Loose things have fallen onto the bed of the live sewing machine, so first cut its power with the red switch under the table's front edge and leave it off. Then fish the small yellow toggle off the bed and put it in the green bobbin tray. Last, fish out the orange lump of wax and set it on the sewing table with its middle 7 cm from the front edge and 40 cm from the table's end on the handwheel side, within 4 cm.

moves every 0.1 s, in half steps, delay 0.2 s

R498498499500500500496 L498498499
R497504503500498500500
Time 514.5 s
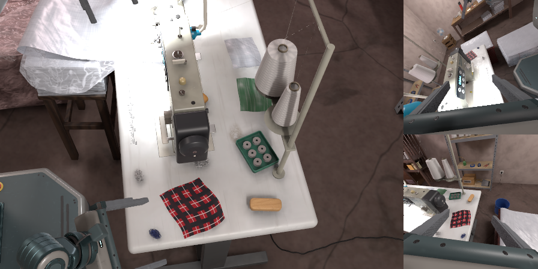C560 R479745328566564539532524408128e408760246 L442744491541560431410540482128e351754561

R492514509500494500486
R482532523503488499500
R474552537504480500485
R464574548505472498500
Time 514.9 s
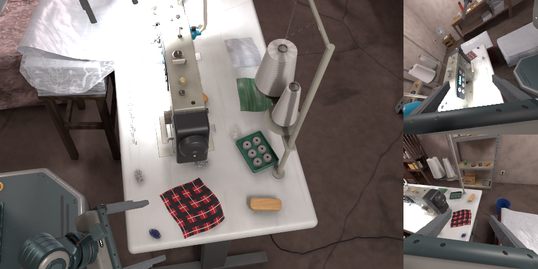C560 R478747330565564542535524409114e406761245 L442744491540560431410539481128e351754561

R459590556505466498486
R453600558505464498500
R451602559505464498486
R451604555504466495500
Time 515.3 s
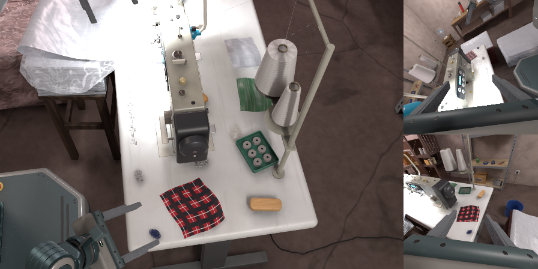C560 R472762339556562555551526418085e397765241 L442744491540560431410539482128e351754561

R449606552504468495486
R450606546505470493500
R449606543503470493485
R449608537502472490500
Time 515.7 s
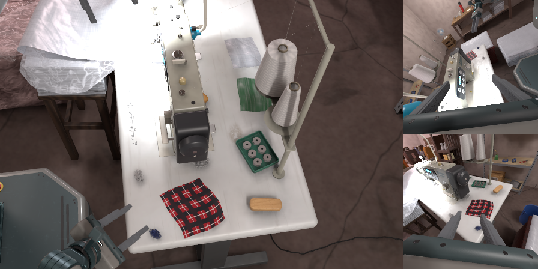C560 R463782349546559567567526431057e387767237 L442744491540560431410539482128e351754561

R449610533502474490486
R448612526501478487500
R448612521501482487486
R448612515500484485500
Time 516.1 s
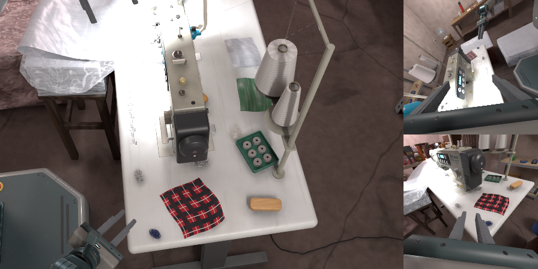C560 R454801355538555574579522443028e381769235 L442744491540560431410539482128e351755561

R449612507499488482493
R452606501498490480500
R454598496496494479495e477518497
R462576492497496481500e478520500
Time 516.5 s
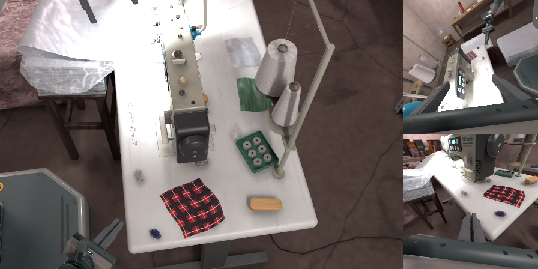C560 R446821357537551577586513450004e377771234 L442744491540560431410539482128e351755561

R473552493497500486500e479518498
R484528496e487516501
R493514497e493512501
R496504498
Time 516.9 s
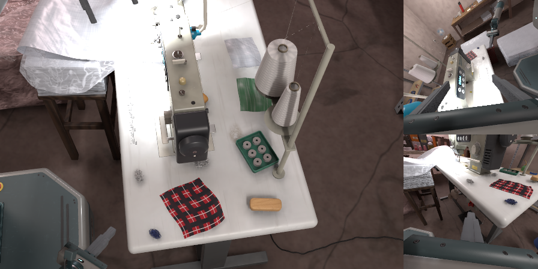C560 R441832357541548577587505451000e373774234 L442744491540560431410540482128e351754561

hold
hold
hold
hold
hold
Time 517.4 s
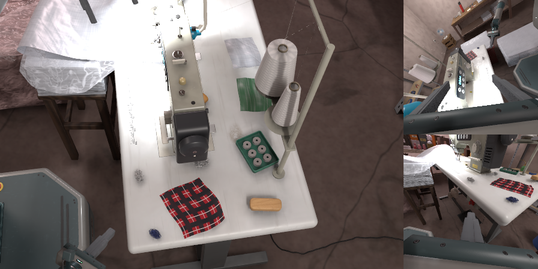C560 R440833356541549577587504451000e372775234 L442744491540560431410539482128e351755561

R496496498
hold
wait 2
R503506508501502498500
R508514521504504495500
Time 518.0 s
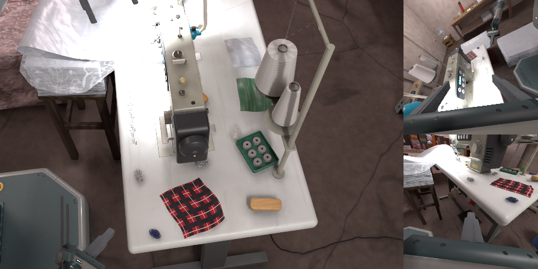C560 R440833356541549577587504451000e372774234 L442744491540560431410540482128e351755561

R521528544507506490500
R532538562507510488500
R541542572507510488500
R542538574
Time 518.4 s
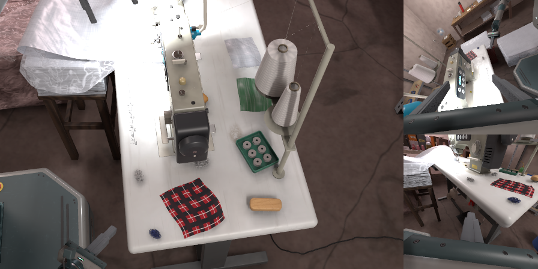C560 R443836361545545577586502449000e370792239 L442744491540560431410539482128e351755561

R535528567
R521516557501500498500
R509506545
R499502539
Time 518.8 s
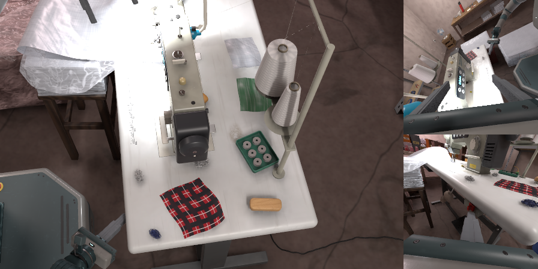C560 R450843374550541577584500445000e372814251 L442744491540560431410539482128e351754561

R496500535
R494498534e495550542
R495498533e494546539
R495498528e497536533
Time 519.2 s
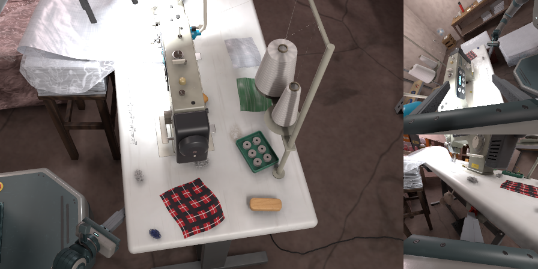C560 R450843381550541577584500445000e373822257 L442744491540560431410540482128e351754561

R497498518e500520520
Re504512510
hold
hold
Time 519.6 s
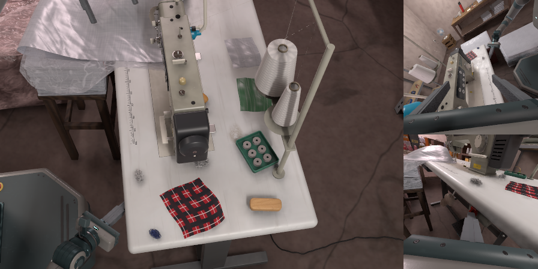C560 R450843384550541576583500445000e372826261 L442744490540560431410540482128e351754561

R495498511 L497498501
R496498509
R488494502
R482488492501496503500
R467468481501490509500 L497498501
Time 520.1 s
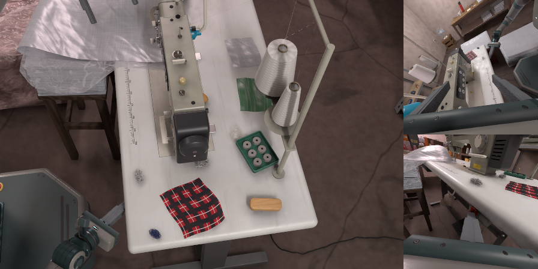C560 R450843384551541576583500445000e372826261 L442744491540560431410539482128e351755561

R458450476500482515500
R459438489500476522500e571394441 L498498499
R465434507498472525500 L500498496
R475432524497472527500 L499500497
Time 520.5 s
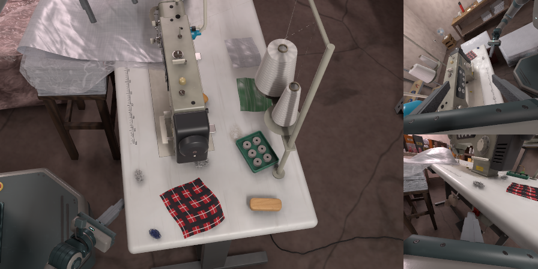C560 R444838382543544579587505451000e377814253 L442744491541560431410540481128e351755561

R481428540495470528510 L498500499
R491418553491472531508
R500408561489476532515
R513402566485484531500
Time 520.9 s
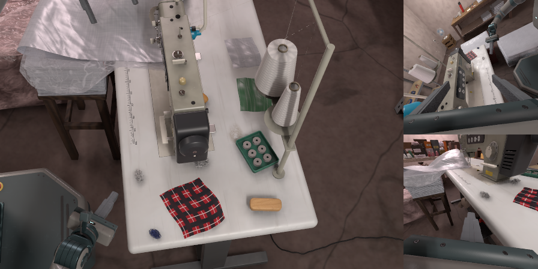C560 R440826386521551583592519465000e396805254 L442744491540560431410540482128e351754561

R526400567483494530526
R540400569483504525500
R550404571484512523515
R553412579481518518500e626434623
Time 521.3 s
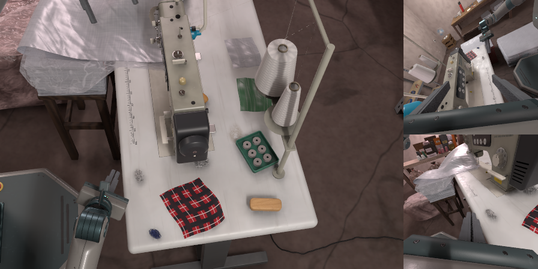C560 R443809398504561579589534470026e422801273 L442744491540560431410539482128e351754561

R553420585480524516504
R547432594478530510500
R540442600477534508500
R534456604476538505500
